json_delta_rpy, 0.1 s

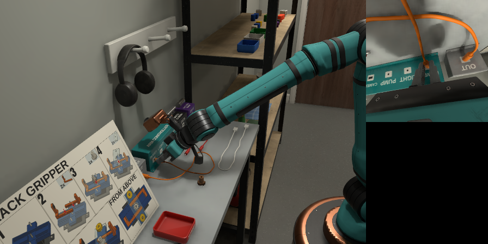R 734 367 41, 69 11 -72, -15 99 0, 12. Camera 157 1160 682, 46 -76 -45, -86 -50 -3

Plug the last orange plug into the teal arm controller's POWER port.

{"arm": {"position": {"x": 1.8, "y": 0.2, "z": -0.9}, "grip": 0.00}}
